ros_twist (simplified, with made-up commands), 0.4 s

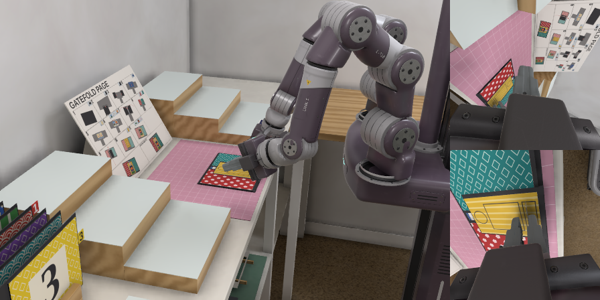R 410 -36 34, 33 -2 -94, -94 3 -33, 12. L 432 234 156, 78 -37 -50, 45 -22 87, 0. Base. Camera 189 1340 713, 21 -89 -41, -97 -23 2

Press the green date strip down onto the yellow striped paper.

right_twist: {linear: {x: -0.012, y: -0.002, z: -0.015}, angular: {x: 0.01, y: 0.42, z: 0.01}}
right_gripper: {position: 0.012}
left_twist: {linear: {x: -0.001, y: 0.000, z: 0.000}, angular: {x: 0.00, y: 0.00, z: 0.00}}
left_gripper: {position: 0.000}
cmd_vel: {linear: {x: 0.000, y: 0.000}, angular: {z: 0.000}}
